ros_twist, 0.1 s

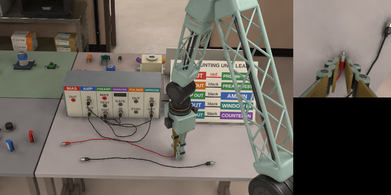R 302 -384 26, -4 -2 -100, -44 90 0, 13. Camera 431 693 1087, 1 -81 -58, -100 -3 2

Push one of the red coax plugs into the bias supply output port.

twist: {linear: {x: 0.010, y: -0.001, z: 0.061}, angular: {x: 0.00, y: 0.00, z: 0.00}}
gripper: {position: 0.000}
